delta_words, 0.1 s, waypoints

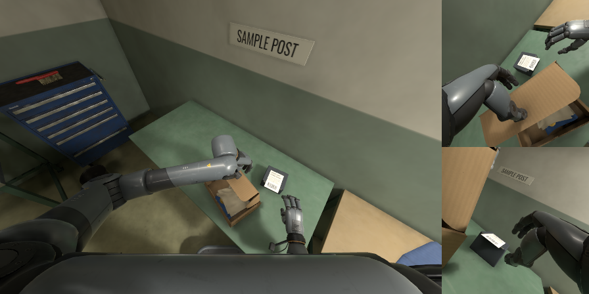R 296 709 211, 11 65 75, 13 -76 64, 50, tips 17 14 124, 27 80 125, 6 80 125, -16 80 121. L 79 578 308, -13 99 -9, -84 -16 -52, 60, tips 17 -9 123, 27 -84 125, 6 -86 124, -16 -88 121. Base. Head 0 52. Camera 836, 0 79 62, 100 0 0

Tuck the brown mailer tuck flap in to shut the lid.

R up 1 tipaway 0 open 1t500500500i501500499m500501500r500500500 L left 3 down 6 near 2 tipaway 0 open 4t501503500i500498500m500500501r500500500 B500500500 E502501
